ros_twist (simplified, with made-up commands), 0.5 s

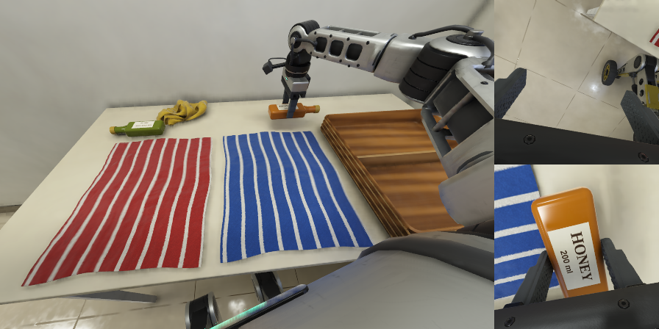R 565 -345 76, 6 -2 -100, 97 -24 7, 55. L 235 518 203, 0 0 -100, 0 -100 0, 110. Base. Head -20 49. Camera 114 -27 384, 62 -23 -75, -34 -94 0

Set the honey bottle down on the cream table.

right_twist: {linear: {x: -0.110, y: 0.092, z: 0.000}, angular: {x: 0.00, y: 0.00, z: 0.00}}
right_gripper: {position: 0.046}
left_twist: {linear: {x: 0.000, y: 0.000, z: 0.000}, angular: {x: 0.00, y: 0.00, z: 0.00}}
left_gripper: {position: 0.110}
cmd_vel: {linear: {x: 0.000, y: 0.000}, angular: {z: 0.000}}
head: {pan: 0.00, tilt: 0.00}
